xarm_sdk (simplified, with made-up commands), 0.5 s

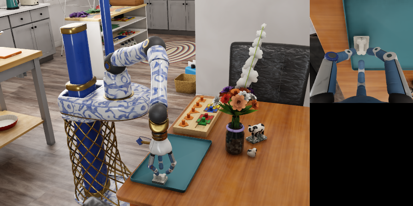R 457 -380 796, 0 0 -100, 50 87 1, 31, tips 0 -24 147, 21 12 147, -20 12 146. Base. Camera 943 -1432 1604, -39 83 -41, 91 40 -6
arm.set_servo_cartesian([456.8, -379.9, 796.2, 179.6, 0.1, 150.1])
arm.set_gripper_position(187)
arm.move_thumb(0.0, -23.7, 146.7)
arm.move_index(20.9, 11.7, 146.6)
arm.move_middle(-20.1, 11.5, 146.1)
base.move(0.0, 0.0, 0.0)

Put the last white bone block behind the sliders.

arm.set_servo_cartesian([456.0, -379.8, 767.7, 179.6, 0.1, 150.1])
arm.set_gripper_position(92)
arm.move_thumb(0.0, -14.6, 146.7)
arm.move_index(14.0, 8.1, 146.7)
arm.move_middle(-13.2, 7.3, 147.0)
base.move(0.1, -0.1, 0.0)
